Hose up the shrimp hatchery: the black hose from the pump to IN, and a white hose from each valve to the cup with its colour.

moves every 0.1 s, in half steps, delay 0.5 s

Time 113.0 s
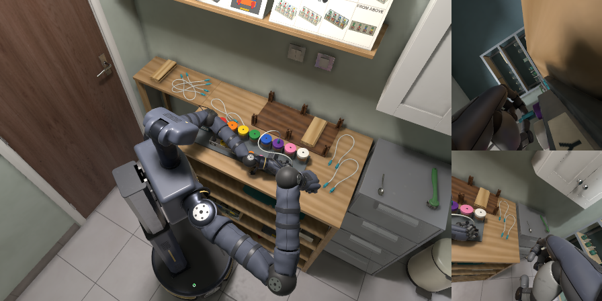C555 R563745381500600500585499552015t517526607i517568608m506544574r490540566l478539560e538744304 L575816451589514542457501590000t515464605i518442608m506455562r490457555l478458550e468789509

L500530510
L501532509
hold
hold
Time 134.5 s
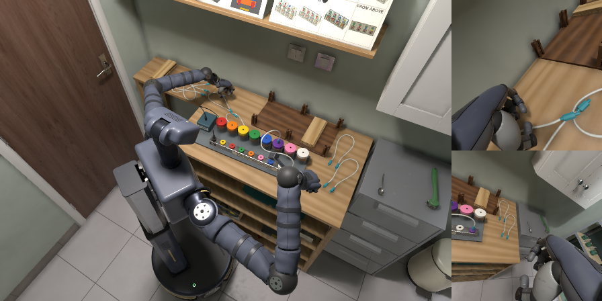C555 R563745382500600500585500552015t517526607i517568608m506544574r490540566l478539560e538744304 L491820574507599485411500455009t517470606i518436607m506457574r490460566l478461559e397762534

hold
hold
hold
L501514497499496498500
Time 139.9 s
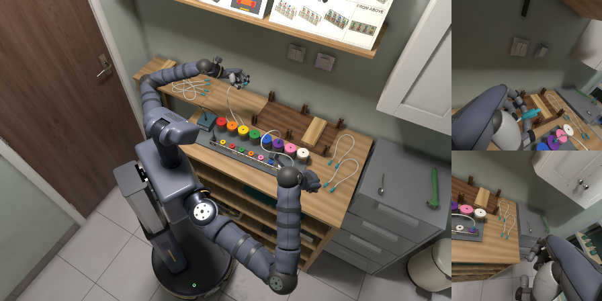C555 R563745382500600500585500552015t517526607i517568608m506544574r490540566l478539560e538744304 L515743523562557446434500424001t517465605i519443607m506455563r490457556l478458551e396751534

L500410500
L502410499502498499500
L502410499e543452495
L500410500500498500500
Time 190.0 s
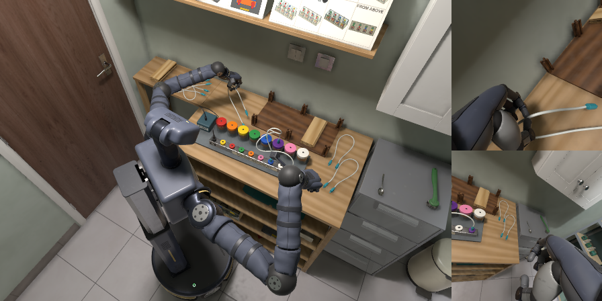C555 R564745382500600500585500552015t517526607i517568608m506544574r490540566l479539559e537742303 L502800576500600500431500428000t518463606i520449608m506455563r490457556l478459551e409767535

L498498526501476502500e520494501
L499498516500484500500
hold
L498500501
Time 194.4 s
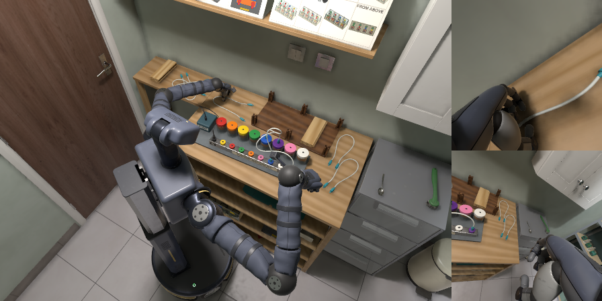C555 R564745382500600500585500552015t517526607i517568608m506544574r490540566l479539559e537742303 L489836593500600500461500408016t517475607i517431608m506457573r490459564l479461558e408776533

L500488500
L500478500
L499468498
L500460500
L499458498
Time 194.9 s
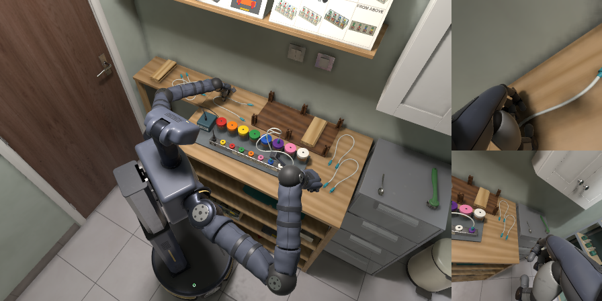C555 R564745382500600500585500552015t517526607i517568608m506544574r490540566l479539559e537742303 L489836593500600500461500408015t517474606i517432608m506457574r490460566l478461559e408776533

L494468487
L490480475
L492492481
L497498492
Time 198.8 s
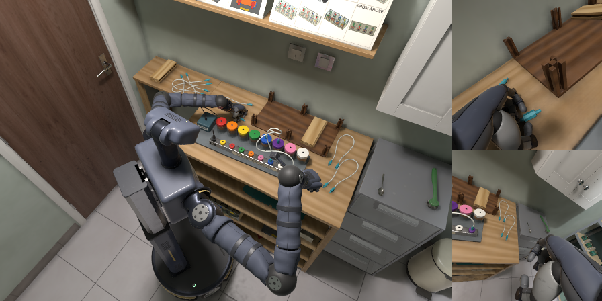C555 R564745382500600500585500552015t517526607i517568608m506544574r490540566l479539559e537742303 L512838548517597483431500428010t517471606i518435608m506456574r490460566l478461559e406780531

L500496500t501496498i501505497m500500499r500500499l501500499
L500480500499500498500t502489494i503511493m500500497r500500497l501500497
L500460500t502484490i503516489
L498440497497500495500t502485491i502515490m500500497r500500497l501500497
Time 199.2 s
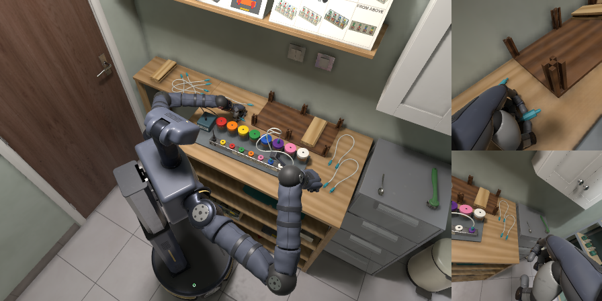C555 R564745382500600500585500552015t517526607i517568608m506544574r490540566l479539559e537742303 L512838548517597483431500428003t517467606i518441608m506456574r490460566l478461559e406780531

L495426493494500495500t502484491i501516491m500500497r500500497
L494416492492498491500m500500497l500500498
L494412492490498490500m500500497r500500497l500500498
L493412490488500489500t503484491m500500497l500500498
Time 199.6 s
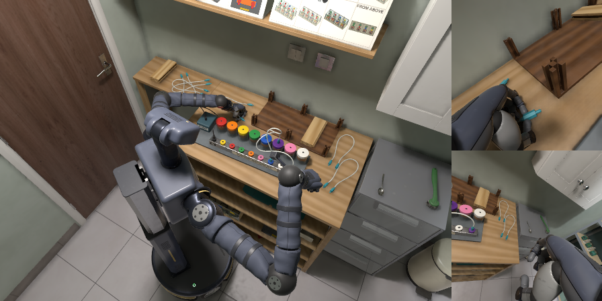C555 R564745382500600500585500552015t517526607i517568608m506544574r490540566l479539559e537742303 L512835548518597483431500428001t518465605i520442607m506456572r490460564l479461557e405778532

L495412489488500489500m500500497r500499497l500499498
L492414489486498488500
L491412487487498485500m500499498l500499499
L490414485484498484500m500499498r499499499l500499499
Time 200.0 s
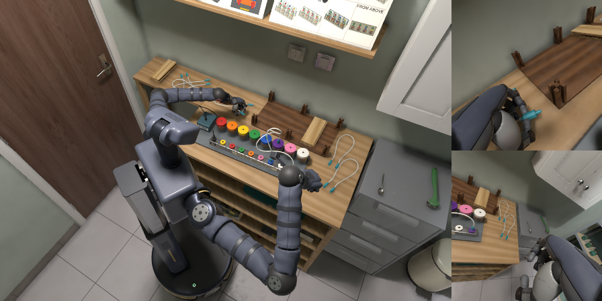C555 R564745382500600500585500552015t517526607i517568608m506544574r490540566l479539559e537742303 L511817546524594478432500427000t517465605i519443607m506456568r490460560l479461554e401772533

L490414482483498483500
L486418480482498481500
L483422473478498476500r500499499l500499499
L479428466475496471500
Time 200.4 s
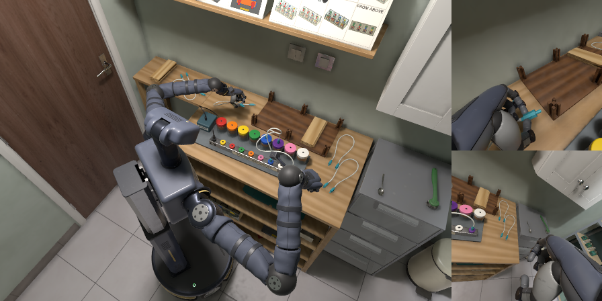C555 R564745382500600500585500552015t517526607i517568608m506544574r490540566l479539559e537742303 L510798543533589470432500426000t518465605i519443607m506456564r490459557l479460552e397767533

L475432461474496469500
L479428466477496474500
L487422478483498483500
L494414487489500488500
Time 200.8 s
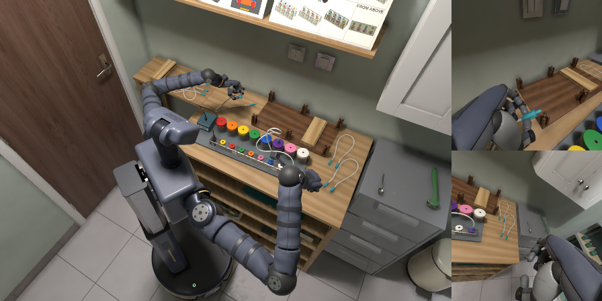C555 R564745382500600500585500552015t517526607i517568608m506544574r490540566l479539559e537742303 L507780538547578459434500425001t518465605i519443607m506455563r490458557l478459551e390761532

L495414493493500493500
L497412495
L498410497499500498500e535512519
L500410500499498498500e546510521
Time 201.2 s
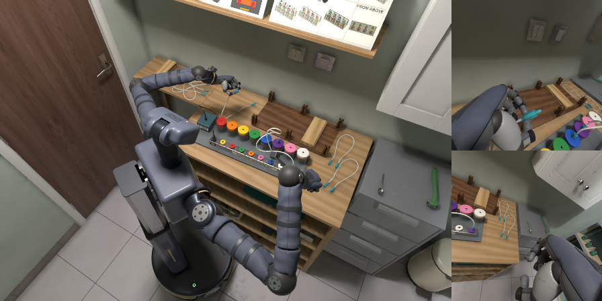C555 R564745382500600500585500552015t517526607i517568608m506544574r490540566l479539559e537742303 L504764531561561450436500423001t518465605i519443607m506455563r490457556l478458551e380753528

L502412499
L502412499
L500410500
L500410500
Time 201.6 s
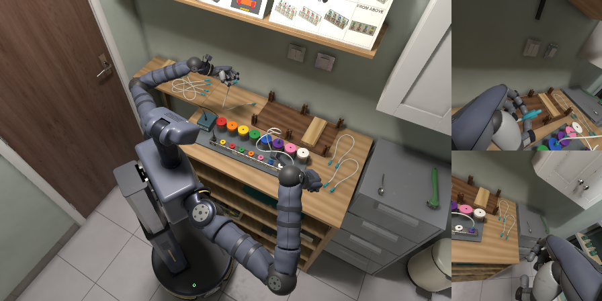C555 R564745382500600500585500552015t517526607i517568608m506544574r490540566l479539559e537742303 L503747530563558448436500423001t518465605i519443607m506455563r490457556l478458551e385754530

L500410500
L502410499
L502412499
L500412500
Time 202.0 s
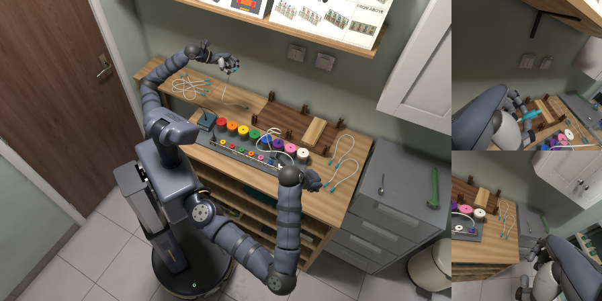C555 R564745382500600500585500552015t517526607i517568608m506544574r490540566l479539559e537742303 L503726530564557448437499422001t518465605i519443607m506455563r490457556l478458551e398755534

L500412500502498499500
L499414498
L499420498e537438487
L500434500
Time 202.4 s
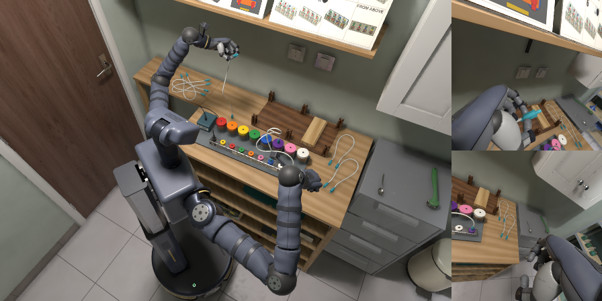C555 R564745382500600500585500552015t517526607i517568608m506544574r490540566l479539559e537742303 L503709530563557448437499422001t518465605i519443607m506455563r490457556l478458551e414748537

L500452500
L500476500
hold
hold
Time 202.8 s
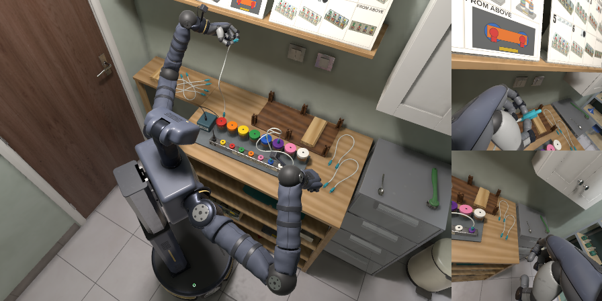C555 R564745382500600500585500552015t517526607i517568608m506544574r490540566l479539559e537742303 L503688530564557448437500422001t518465605i519443607m506455563r490457556l478458551e425736535

hold
hold
hold
hold
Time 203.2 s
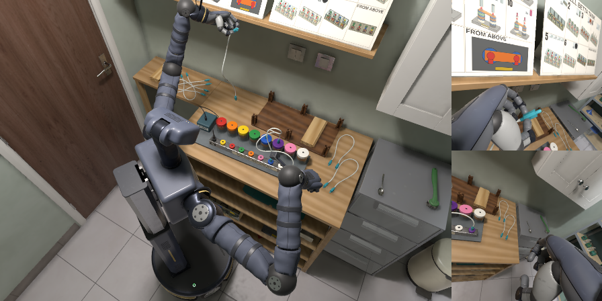C555 R564745382500600500585500552015t517526607i517568608m506544574r490540566l479539559e537742303 L503682530564557449437500422001t518465605i519443607m506455563r490457556l478458551e428730533

hold
hold
hold
hold
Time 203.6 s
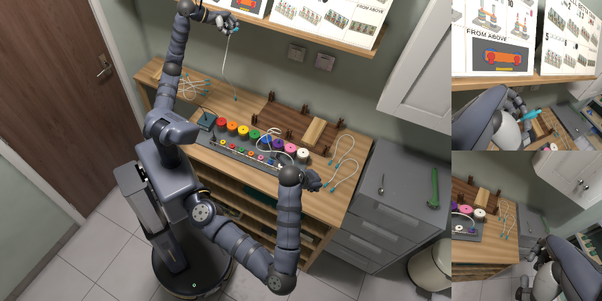C555 R564745382500600500585500552015t517526607i517568608m506544574r490540566l479539559e537742303 L503682530564557449437500422001t518465605i519443607m506455563r490457556l478458551e428730533

hold
hold
hold
hold
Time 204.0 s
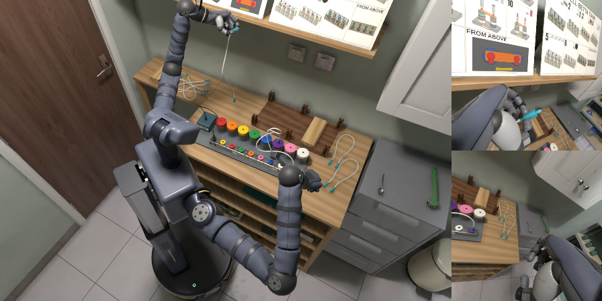C555 R564745382500600500585500552015t517526607i517568608m506544574r490540566l479539559e537742303 L503682530564557449437500422001t518465605i519443607m506455563r490457556l478458551e428730533

hold
hold
hold
hold
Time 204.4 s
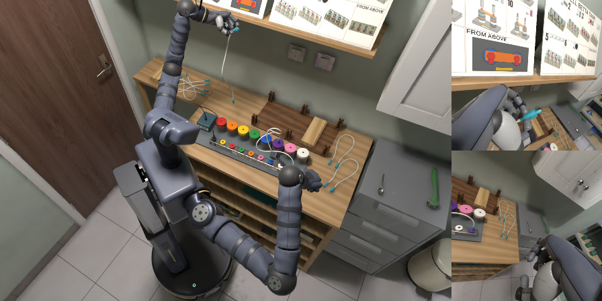C555 R564745382500600500585500552015t517526607i517568608m506544574r490540566l479539559e537742303 L503682530564557449437500422001t518465605i519443607m506455563r490457556l478458551e428730533

hold
hold
hold
hold
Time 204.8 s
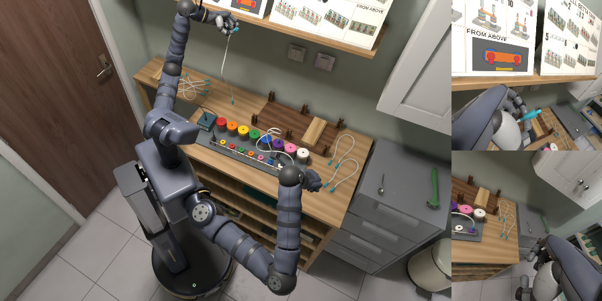C555 R564745382500600500585500552015t517526607i517568608m506544574r490540566l479539559e537742303 L503682530564557449437500422001t518465605i519443607m506455563r490457556l478458551e428730533

hold
hold
hold
hold
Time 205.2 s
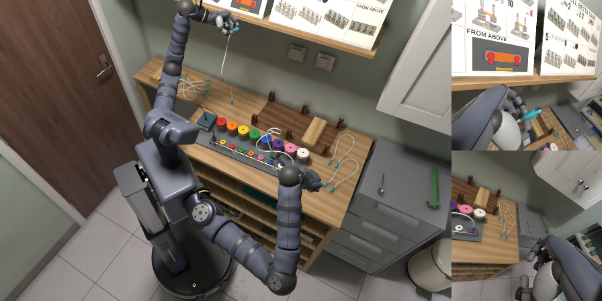C555 R564745382500600500585500552015t517526607i517568608m506544574r490540566l479539559e537742303 L503682530564557449437500422001t518465605i519443607m506455563r490457556l478458551e428730533

hold
hold
hold
hold
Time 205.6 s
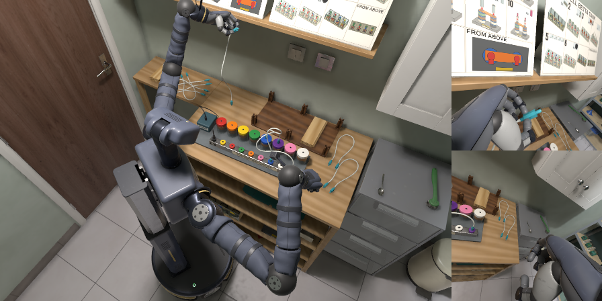C555 R564745382500600500585500552015t517526607i517568608m506544574r490540566l479539559e537742303 L503682530564557449437500422001t518465605i519443607m506455563r490457556l478458551e428730533

hold
hold
hold
hold
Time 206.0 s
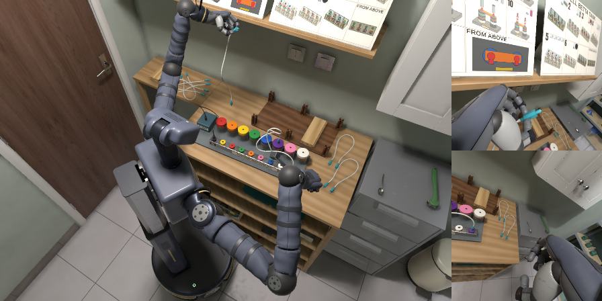C555 R564745382500600500585500552015t517526607i517568608m506544574r490540566l479539559e537742303 L503682530564557449437500422001t518465605i519443607m506455563r490457556l478458551e428730533

hold
hold
L499498481502504503500
L500498458505508507500
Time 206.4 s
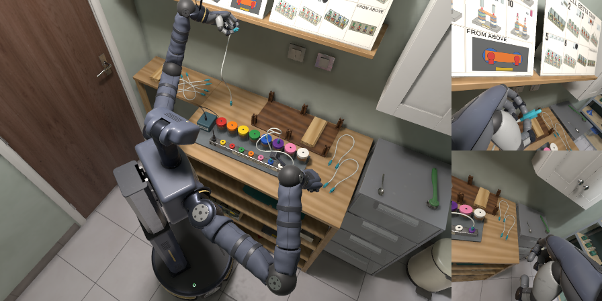C555 R564745382500600500585500552015t517526607i517568608m506544574r490540566l479539559e537742303 L503682530564557449437500422001t518465605i519443607m506455563r490457556l478458551e428730533

L500498437506514508500
L501498424508516509500
L500498420508518509500
L501498417508518509500e519478489
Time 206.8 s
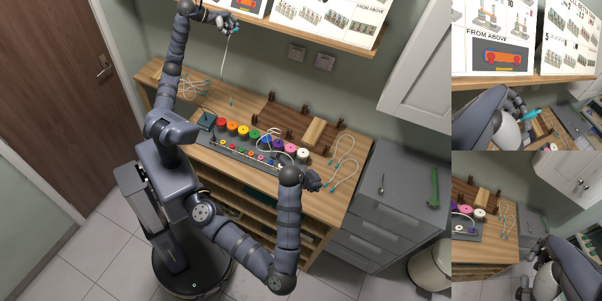C555 R564745382500600500585500552015t517526607i517568608m506544574r490540566l479539559e537742303 L503682529563558448437500423001t518465605i519443607m506455563r490457556l478458551e428730533

L501498417510518510500e506472488
L501498417511518509500e505468487
L499498418510518508500e510470486
L498498416510518508500e509468484
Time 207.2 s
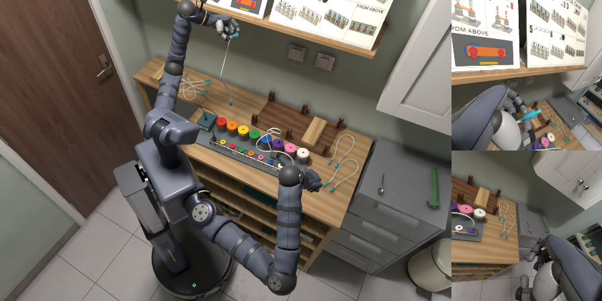C555 R564745382500600500585500552015t517526607i517568608m506544574r490540566l479539559e537742303 L503682514554564445429500430001t518465605i519443607m506455563r490457556l478458551e432727531

L501500417510518508500e514468481
L501500417510518508500
L501502417510518508500
L501504417512518506500e521468478
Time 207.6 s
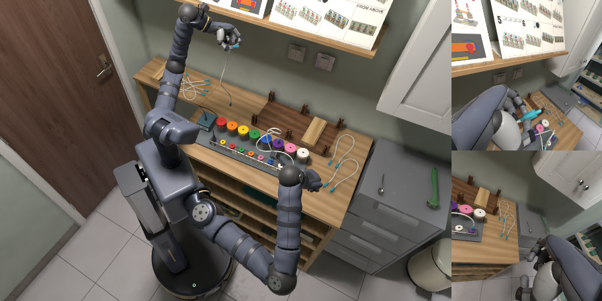C555 R564745382500600500585500552015t517526607i517568608m506544574r490540566l479539559e537742303 L502682496542572444420500440001t518465605i519443607m506455563r490457556l478458551e434721529

L501508417512518506500e510468479
L499512418511518505500e516472477
L498518421511518505500e526480477
L501522421511518505500
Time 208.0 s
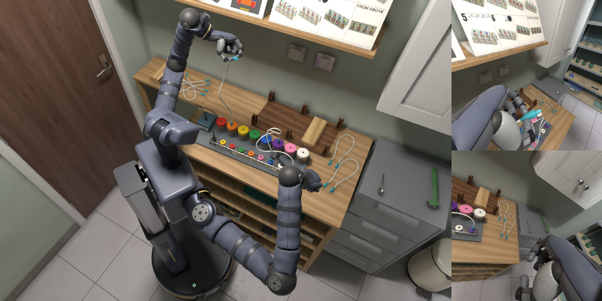C555 R564745382500600500585500552015t517526607i517568608m506544574r490540566l479539559e537742303 L502683478531578445413500451001t518465605i519443607m506455563r490457556l478458551e439714524

L501528421511516505500
L501530421512516504500
L499532425512516504500
L498534431509516503500
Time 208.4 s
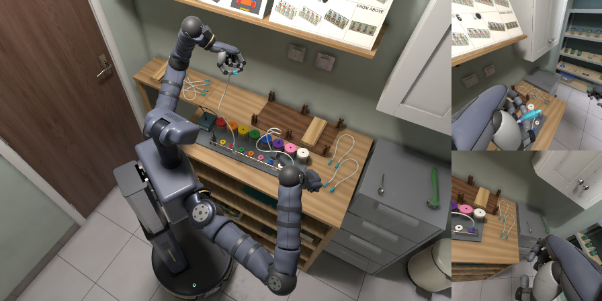C555 R564745382500600500585500552015t517526607i517568608m506544574r490540566l479539559e537742303 L502685463522583449408500461001t518465605i519443607m506455563r490457556l478458551e442708519

L500530444508512502500
L501522460506508501500
L500512478503504501500
hold
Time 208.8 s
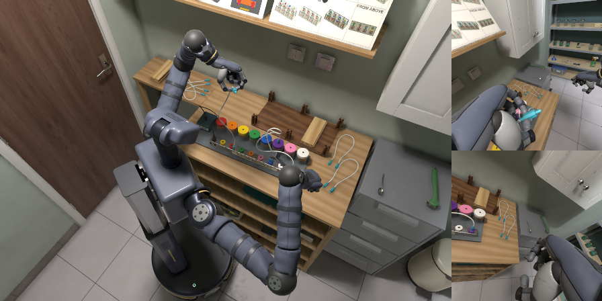C555 R564745382500600500585500552015t517526607i517568608m506544574r490540566l479539559e537742303 L502692444512588455403500474001t518465605i519443607m506455563r490457556l478458551e449705514

hold
hold
hold
hold
